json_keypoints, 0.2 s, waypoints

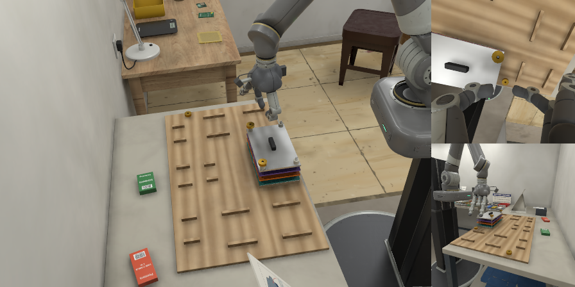R 476 -100 136, 0 -1 -100, 34 -94 1, 34, tips 0 -30 158, 30 120 161, 0 28 160, -30 123 159. Base. Camera 560 1025 966, 6 -76 -65, -100 -2 -7
{"arm": {"points": [475.4, -98.8, 256.2, 466.7, -74.3, 136.0, 485.2, -125.2, 136.4], "thumb": [0.0, -29.7, 157.7], "index": [30.3, 120.2, 161.0], "middle": [0.0, 27.7, 160.3], "ring": [-30.3, 122.8, 158.7]}, "base": [0.0, 0.0, 0.000]}

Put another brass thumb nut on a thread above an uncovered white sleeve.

{"arm": {"points": [464.2, -105.9, 251.7, 449.5, -85.0, 131.3, 480.4, -129.3, 132.0], "thumb": [0.0, -29.8, 158.0], "index": [30.3, 126.1, 156.2], "middle": [0.0, 27.0, 160.1], "ring": [-30.3, 124.8, 156.8]}, "base": [-0.1, 0.0, 0.000]}
